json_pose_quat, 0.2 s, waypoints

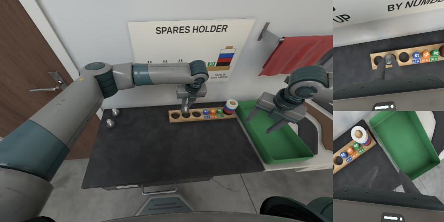R 417 -435 947, 11 -9 -99, -66 -75 0, 78. L 598 -147 902, 26 1 -97, 1 -100 -1, 21. Base. Head -4 50. Camera 132 -8 1422, 64 -4 -77, -7 -100 0
{"right": {"position": [0.417, -0.435, 0.947], "rotation": [0.025, 0.934, -0.350, 0.068], "gripper": 0.078}, "left": {"position": [0.598, -0.147, 0.902], "rotation": [0.004, -0.992, -0.006, -0.130], "gripper": 0.021}, "base": [0.000, 0.000, 0.000], "head": [-0.069, 0.871]}

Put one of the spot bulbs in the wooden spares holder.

{"left": {"position": [0.594, -0.191, 0.900], "rotation": [0.002, -0.991, -0.005, -0.132], "gripper": 0.018}}
